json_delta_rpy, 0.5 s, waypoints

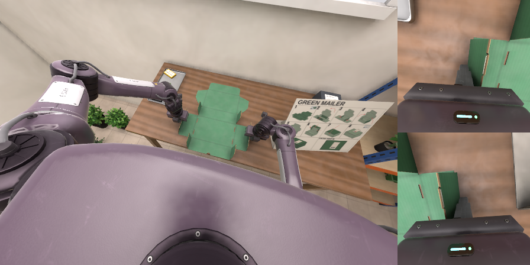R 484 -193 834, 14 0 -99, 2 -100 0, 0. L 473 242 834, 14 1 -99, 2 -100 0, 0. Base. Camera 113 17 1558, 40 12 -91, 28 -96 0

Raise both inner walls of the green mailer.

{"right": {"position": {"x": -0.5, "y": 12.4, "z": 30.0}, "rotation": {"roll": 0.3, "pitch": 0.0, "yaw": 0.2}}, "left": {"position": {"x": -0.4, "y": -10.9, "z": 29.6}, "rotation": {"roll": -0.3, "pitch": 0.1, "yaw": -0.1}}}
